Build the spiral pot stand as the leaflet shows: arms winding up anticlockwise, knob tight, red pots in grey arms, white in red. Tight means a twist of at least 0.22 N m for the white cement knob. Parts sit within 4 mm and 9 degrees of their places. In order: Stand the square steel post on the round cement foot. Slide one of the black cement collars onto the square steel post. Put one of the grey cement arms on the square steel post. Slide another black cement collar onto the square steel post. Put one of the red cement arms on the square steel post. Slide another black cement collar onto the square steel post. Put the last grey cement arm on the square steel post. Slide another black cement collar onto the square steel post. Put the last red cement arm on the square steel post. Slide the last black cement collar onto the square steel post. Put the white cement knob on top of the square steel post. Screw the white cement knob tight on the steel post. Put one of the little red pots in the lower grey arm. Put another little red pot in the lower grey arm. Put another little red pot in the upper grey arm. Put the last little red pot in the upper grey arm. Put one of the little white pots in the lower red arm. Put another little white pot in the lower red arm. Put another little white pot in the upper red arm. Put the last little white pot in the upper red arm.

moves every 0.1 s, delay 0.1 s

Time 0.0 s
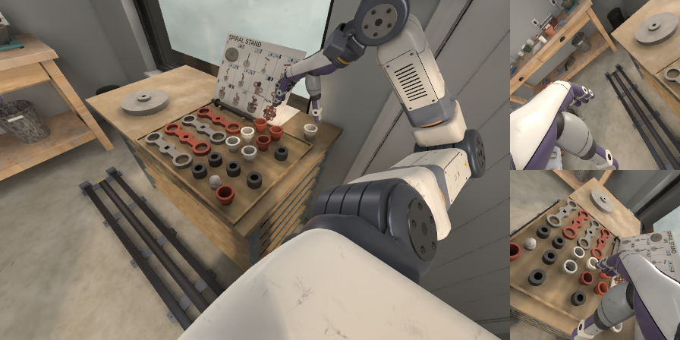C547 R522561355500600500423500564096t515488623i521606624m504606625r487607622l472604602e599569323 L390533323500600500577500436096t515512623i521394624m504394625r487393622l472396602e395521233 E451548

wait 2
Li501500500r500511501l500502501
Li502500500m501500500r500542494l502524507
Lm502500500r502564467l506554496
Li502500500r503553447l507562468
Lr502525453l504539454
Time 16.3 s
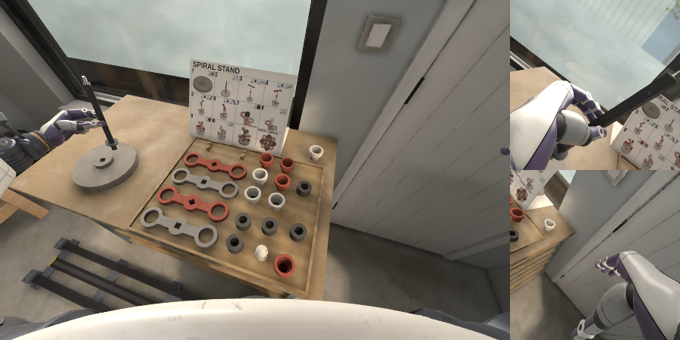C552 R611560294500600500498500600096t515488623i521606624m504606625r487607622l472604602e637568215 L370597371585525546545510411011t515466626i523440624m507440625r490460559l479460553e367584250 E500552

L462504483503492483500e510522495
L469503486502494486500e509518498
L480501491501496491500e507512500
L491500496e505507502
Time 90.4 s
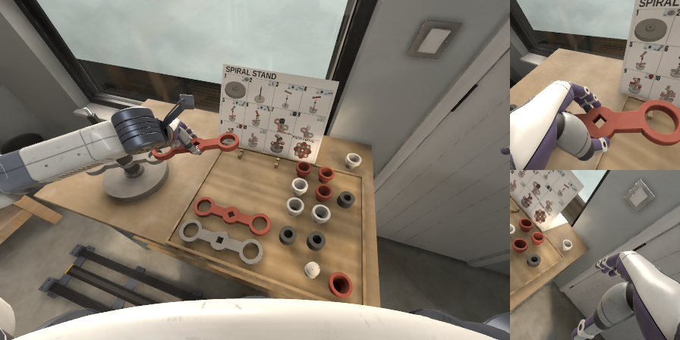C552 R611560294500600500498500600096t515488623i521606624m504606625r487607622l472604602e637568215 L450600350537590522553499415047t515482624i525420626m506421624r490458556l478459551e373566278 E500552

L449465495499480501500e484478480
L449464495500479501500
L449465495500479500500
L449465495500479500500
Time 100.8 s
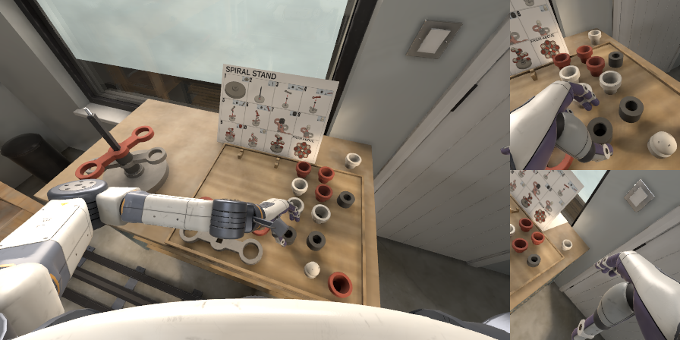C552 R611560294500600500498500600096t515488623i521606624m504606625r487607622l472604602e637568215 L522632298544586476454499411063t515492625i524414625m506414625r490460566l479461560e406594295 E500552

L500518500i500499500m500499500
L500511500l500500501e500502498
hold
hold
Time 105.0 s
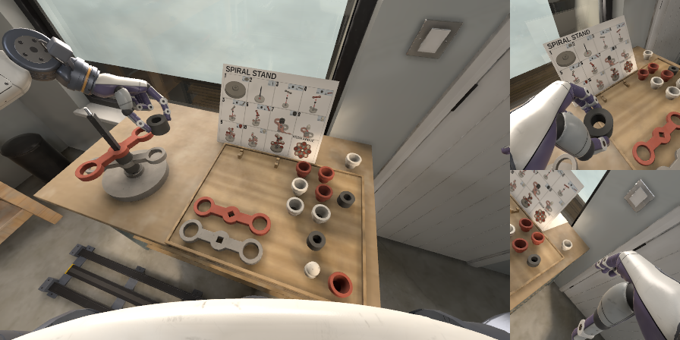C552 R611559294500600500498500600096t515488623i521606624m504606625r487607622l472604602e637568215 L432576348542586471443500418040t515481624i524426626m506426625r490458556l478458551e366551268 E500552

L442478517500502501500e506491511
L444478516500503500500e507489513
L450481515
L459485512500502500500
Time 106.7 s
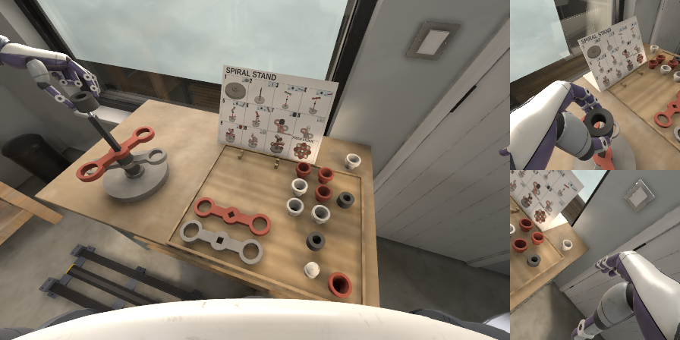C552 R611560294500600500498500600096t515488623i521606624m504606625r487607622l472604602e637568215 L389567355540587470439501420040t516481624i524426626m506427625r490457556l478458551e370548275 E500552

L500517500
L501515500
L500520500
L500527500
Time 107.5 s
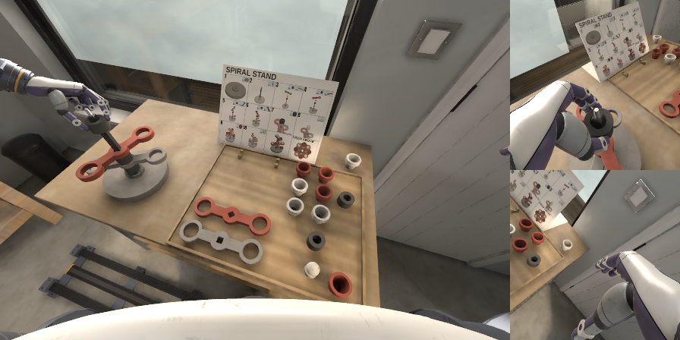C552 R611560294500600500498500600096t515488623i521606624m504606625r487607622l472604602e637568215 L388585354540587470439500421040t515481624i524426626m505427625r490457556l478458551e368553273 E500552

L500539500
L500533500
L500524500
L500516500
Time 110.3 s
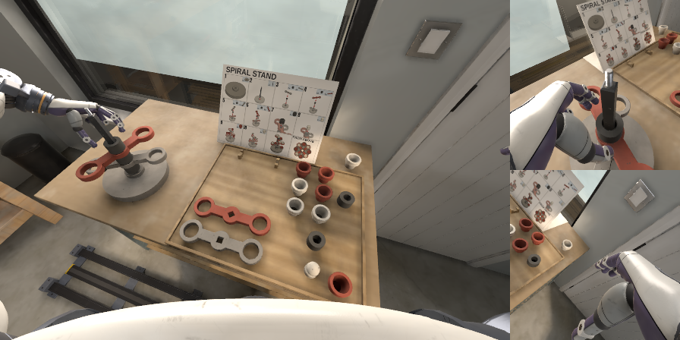C552 R611560294500600500498500600096t515488623i521606624m504606625r487607622l472604602e637568215 L383598359540587470439501420071t515496624i524410626m506411625r490459565l479461559e372558279 E500552

L499454502500511501500
Re500500499 L512451488501516501500e506475508
L522452477501519500500e493478492
L527454469500521500500e488483485
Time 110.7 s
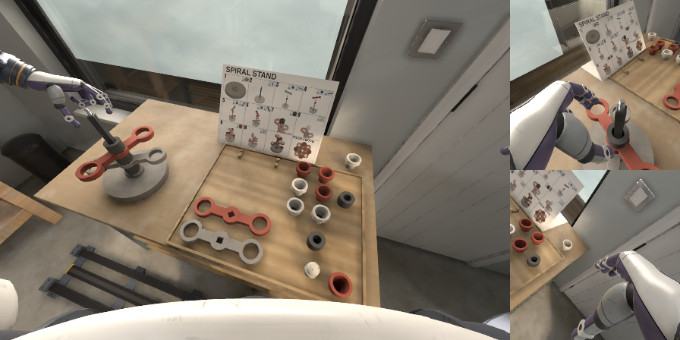C552 R611560294500600500498500600096t515488623i521606624m504606625r487607622l472604602e637568215 L383580359535587466428501430071t515496624i524410626m506411625r490460566l479461559e377548286 E500552

L529454467500522499500
L529458468500522500500
L530463470501522499500
L530470471501522499500
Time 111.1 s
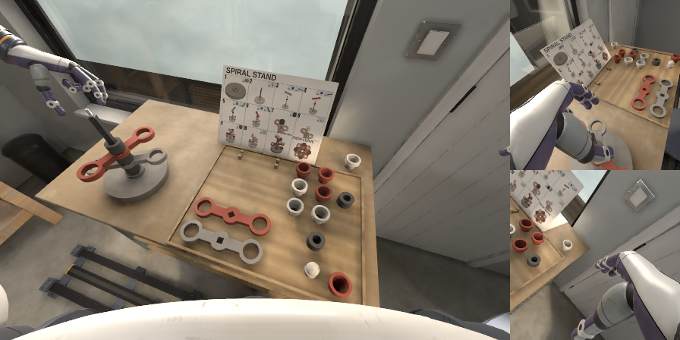C552 R611560294500600500498500600096t515488623i521606624m504606625r487607622l472604602e637568215 L392566348525587459413502450071t515496624i524410626m506411625r490460566l479461559e375545283 E500552

L530477472500522499500e499491496
L529486473500522500500e499487496
L528493474500521500500e498486495
L529500476500521499500e499491497
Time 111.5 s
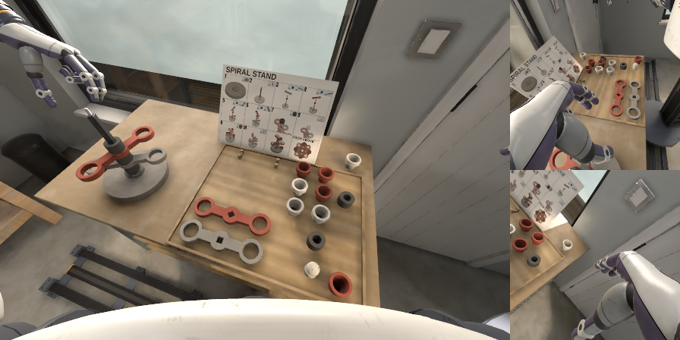C552 R611559294500600500498500600096t515488623i521606624m504606625r487607622l472604602e637567215 L404555337511588454402502480071t515496624i524410626m506411625r490460566l479461559e374539281 E500552

L529506477500521499500e500496500
L529513478500522499500e501502501
L528517479501522499500e501505503
L528523479500522499500e502507504
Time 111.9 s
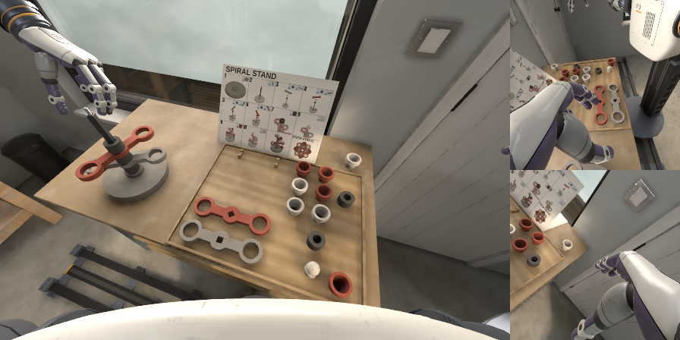C552 R611559294500600500498500600096t515488623i521606624m504606625r487607622l472604602e637567215 L413557329500588453400502505071t515496624i524410626m506411625r490460566l479461559e374538281 E500552

L528526480501521499500
L528531481500521499500
L527532482501521500500
L527534482501521500500
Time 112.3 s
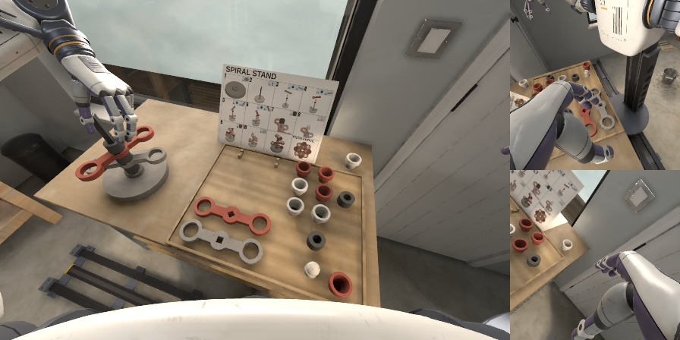C552 R611560294500600500498500600096t515488623i521606624m504606625r487607622l472604602e637567215 L424566321487589456406503533071t515496624i524410626m506411625r490460566l479461559e375541283 E500552

L527533481501521499500
L528533481500521499500
L528533480501521499500e513508515
L528533481501521500500
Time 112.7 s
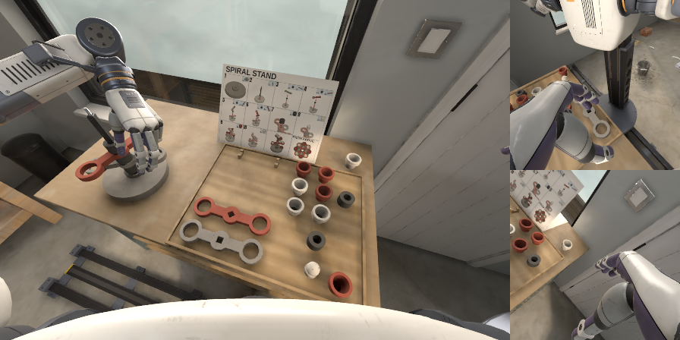C552 R611560294500600500498500600096t515488623i521606624m504606625r487607622l472604602e637567215 L434579315476589462419503558071t515496624i524410626m506411625r490460566l479461559e378546287 E500552

L527533481501521500500
L527533481501522499500
L526534480501522499500
L527534480501522499500
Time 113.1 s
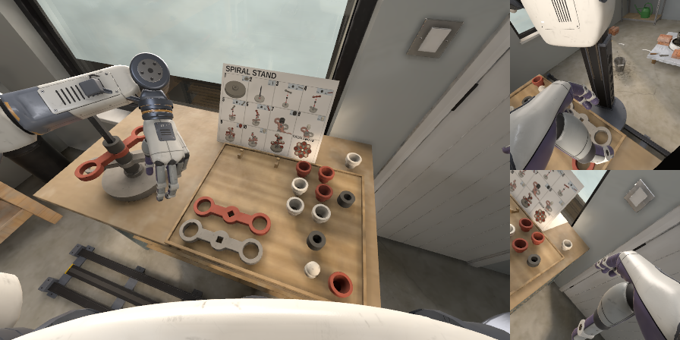C552 R611559294500600500498500600096t515488623i521606624m504606625r487607622l472604602e637567215 L444591308466590471438502578071t515496624i524410626m506411625r490460566l479461559e384550294 E500552

L527534480501521500500e528510521
L527533481501521500500e529502521
L526533481501521500500e533505521
L527533480501521499500e533513519
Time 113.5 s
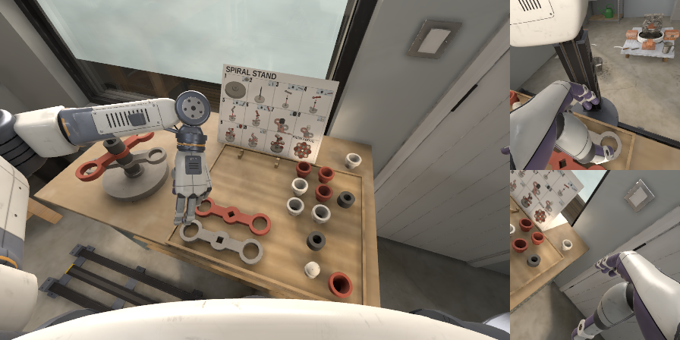C552 R611560294500600500498500600096t515488623i521606624m504606625r487607622l472604602e637568215 L454605301460590483463501593071t515496624i524410626m506411625r490460566l479461559e394555302 E500552

L527534480500521499500e537519518
L529535483501520499500e540519517
L531537487501517499500
L530533494501511499500
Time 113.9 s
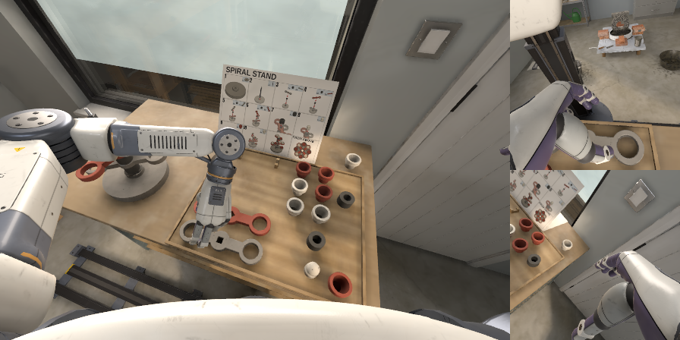C552 R611560294500600500498500600096t515488623i521606624m504606625r487607622l472604602e637568215 L466620294457590497492500600071t515496624i524410626m506411625r490460566l479461559e412562311 E500552

L525527499
L515516502
hold
hold
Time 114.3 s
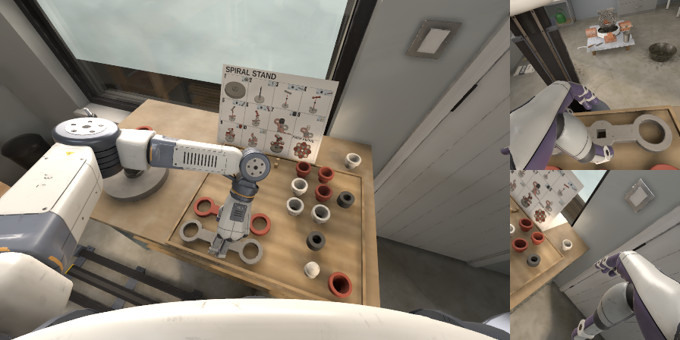C552 R611560294500600500498500600096t515488623i521606624m504606625r487607622l472604602e637568215 L474629293457590500499500600071t515496624i524410626m506411625r490460566l479461559e420567313 E500552

L500500500500500500500
hold
hold
L500509500
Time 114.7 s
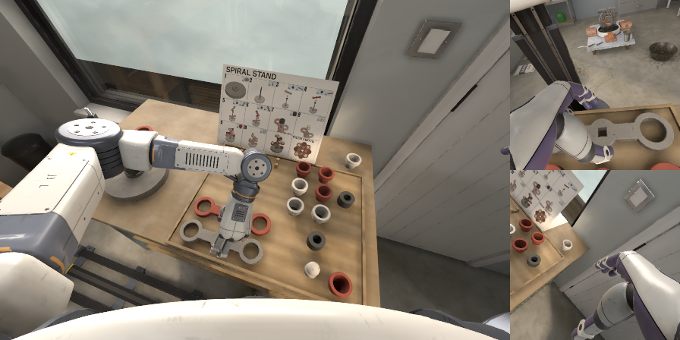C552 R611560294500600500498500600096t515488623i521606624m504606625r487607622l472604602e637568215 L474629294457591500499500600071t515496624i524410626m506411625r490460566l479461559e420568313 E500552

L500518499
L500526499
L501526500
L501523500500500499500
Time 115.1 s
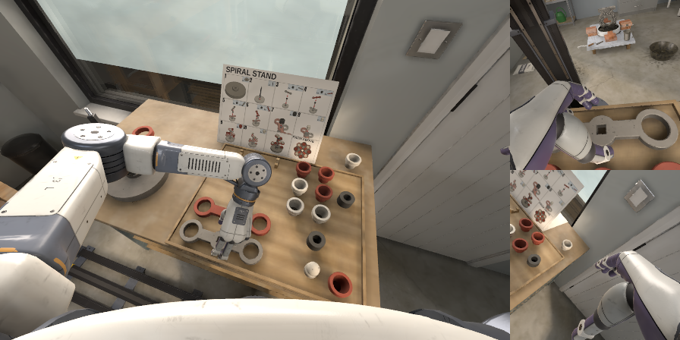C552 R611560294500600500498500600096t515488623i521606624m504606625r487607622l472604602e637568215 L474636293457590500499500600071t515496624i524410626m506411625r490460566l479461559e422572312 E500552

L500518500
L500510500
L499504500
hold
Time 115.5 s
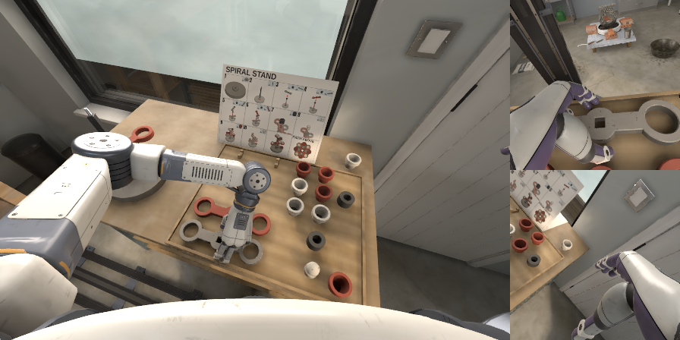C552 R611560294500600500498500600096t515488623i521606624m504606625r487607622l472604602e637568215 L474641293458591499499500600071t515496624i524410626m507411625r490460566l479461559e422575311 E500552

L499502500
hold
Lt500495500i500504500m499505501
hold
hold
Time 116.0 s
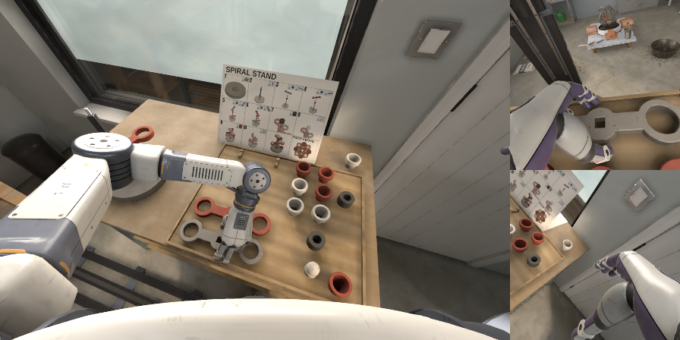C552 R611560294500600500498500600096t515488623i521606624m504606625r487607622l472604602e637568215 L474641293458591499499501600067t515494624i524412626m507412625r490460566l479461559e422575311 E500552

Lt500496500i500504500m499505500
Lt500496500i500504500m499505500
Lt500496500i500504500m499500500
Lt500496500i500505500
Lt500501500i500505500
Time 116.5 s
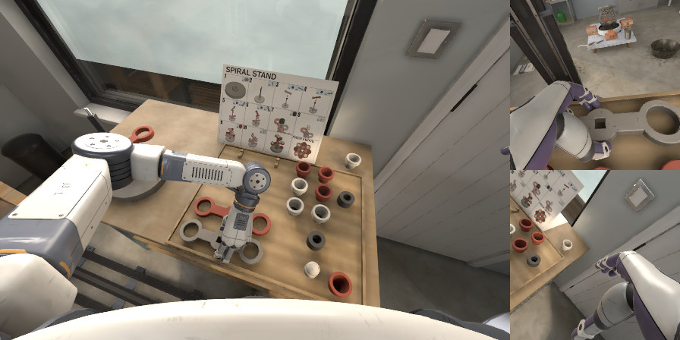C552 R611560294500600500498500600096t515488623i521606624m504606625r487607622l472604602e637568215 L474641293458591499499501600059t515489624i524417626m507413625r490460566l479461559e422575311 E500552

Li500505500
Li500505500
Lt500493500i499503500m499503501
Lt501479497i499510498m499510499r500500498l500500498
Lt502466493i498516497m499516498r500500497
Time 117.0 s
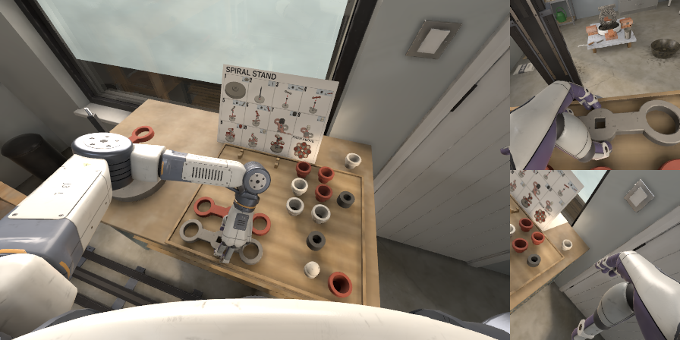C552 R611560294500600500498500600096t515488623i521606624m504606625r487607622l472604602e637568215 L474641293458591499499501600057t515489624i524422626m507412624r490460566l479461559e422575311 E500552

Lt503465491i498518496m499518497l500500497
L500494501t503465490i498525494m499513498r500500497e500493502
L500480500t503465490i498526494r500500497l501500498e498485504
L497465503501498500500t504465490r500500497l501499498
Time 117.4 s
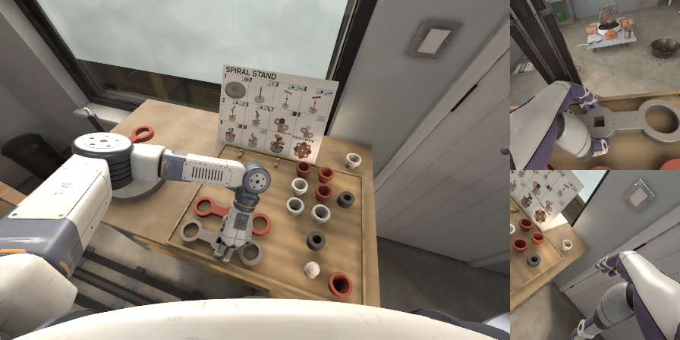C552 R611560294500600500498500600096t515488623i521606624m504606625r487607622l472604602e637568215 L474641293458591499499500600047t514483624i524421626m506421624r490460563l479460557e422575311 E500552

L493455506500494500500t506465490r500500497l501499498
L487456512500489500500
L481463518500484500500t508465489i496525494m500510498r500499497l500500498
L476472523500480501500
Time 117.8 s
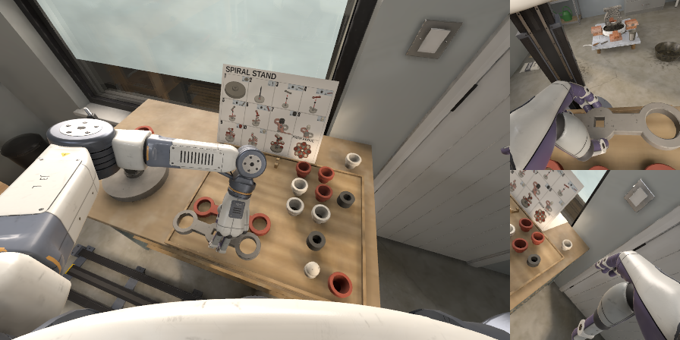C552 R611560294500600500498500600096t515488623i521606624m504606625r487607622l472604602e637568215 L471625296459591496490499599047t512483624i526422626m506422624r491460559l479460554e413564311 E500552

L474477524500478501500i496526494l500500498
L473478524500478500500e467485486
L474478523500479500500t506465490r499499499l500499499e468483485
L474478524500479500500
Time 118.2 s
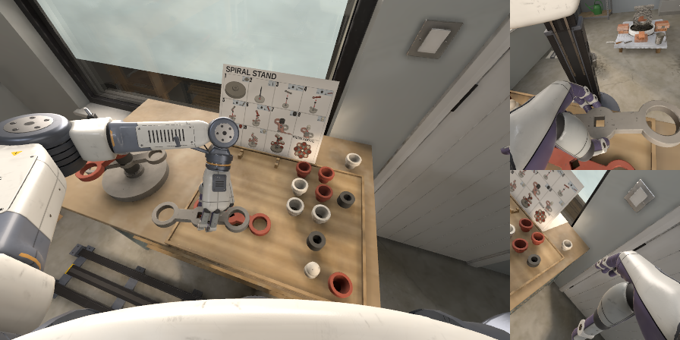C552 R611560294500600500498500600096t515488623i521606624m504606625r487607622l472604602e637568215 L461616304461591485463500593047t514483624i525421626m506422624r491459557l479460552e400559305 E500552

L474479524500479500500
L473479524500479500500r500499499l500499499
L473478524500479500500
L473478523500479500500
